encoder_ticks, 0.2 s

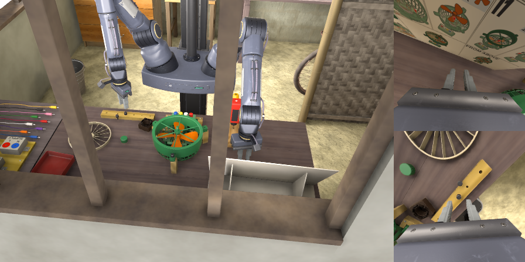R joints 5 28 -19 136 -46 14 68, 289 -287 81, 0 0 -100, -71 -71 0, 33. L joints 0 55 -16 72 -9 51 12, 583 278 92, 0 0 -100, 26 -97 0, 20. Torso joints 581. Base. Camera 1511 174 1085, -73 -7 -68, -10 99 1
2106,2367,1836,3596,1529,2208,2821,33,2044,2678,1870,2868,1944,2626,2187,20,581,0,0,2048

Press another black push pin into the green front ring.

2091,2377,1822,3596,1521,2197,2835,33,2044,2677,1870,2869,1944,2625,2187,20,581,0,0,2048
